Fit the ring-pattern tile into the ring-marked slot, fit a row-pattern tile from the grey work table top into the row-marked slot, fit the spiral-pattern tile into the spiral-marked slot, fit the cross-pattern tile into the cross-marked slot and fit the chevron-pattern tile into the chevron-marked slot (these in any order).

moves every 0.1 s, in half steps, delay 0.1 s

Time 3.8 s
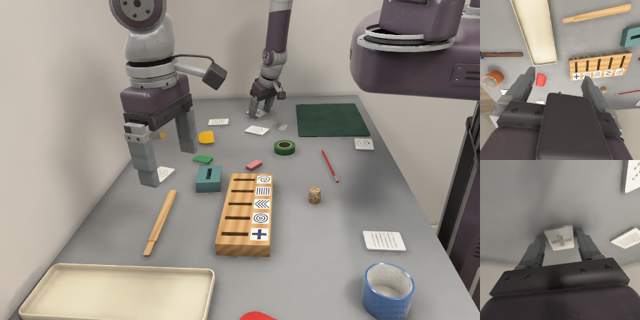C530 R510621543477593528423500436062e539500514 L469567364500600500542500591094e504450370

R503498500500500500460
R503498500500500500490
R503496500500500500490
R502490499500500500490
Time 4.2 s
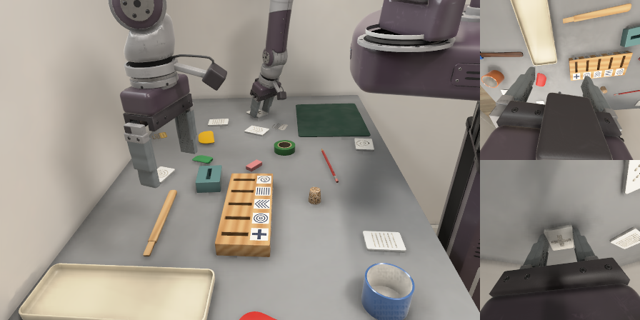C530 R510620543477593529423500436049e539500514 L468567364500600500542500591094e504450370

R502478499
R502452499
R503434500
R503434500
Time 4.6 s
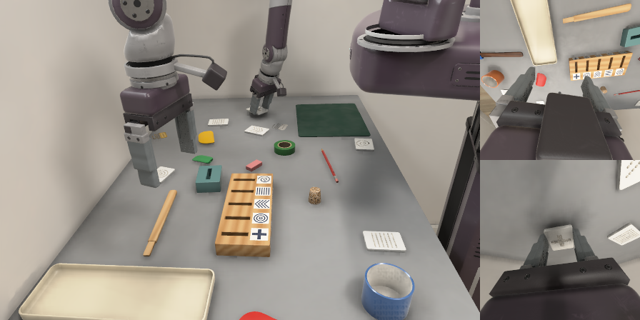C530 R509616543477593529423500436049e539495514 L468567364500600500542500591094e504450370

R503448500
R502472499
R502490499
hold
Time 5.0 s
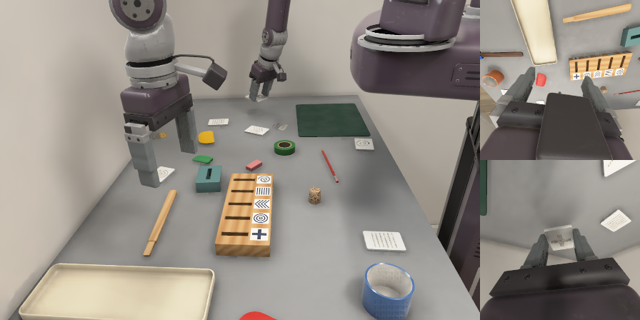C530 R510605543477593529423501436049e540485513 L469567364500600500542500591094e504450370

R501498502
R502496499
R499490496503494500500
R492478489506484501500
